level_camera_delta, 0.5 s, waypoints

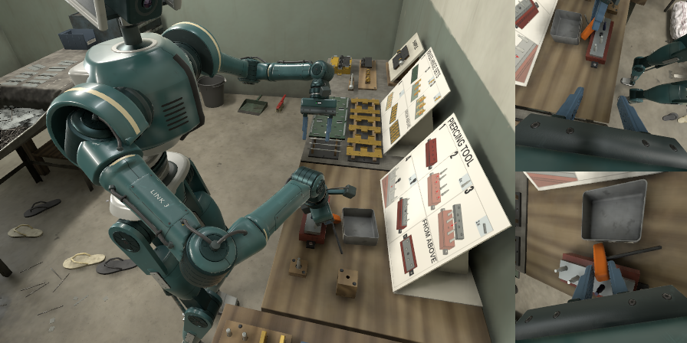R 151 673 642, 31 89 34, 15 31 -94, 26. L 155 578 899, -13 82 -56, -97 1 24, 62. Base. Camera 1548, -4 62 78, 100 6 0

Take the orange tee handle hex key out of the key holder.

R498486500500500500487
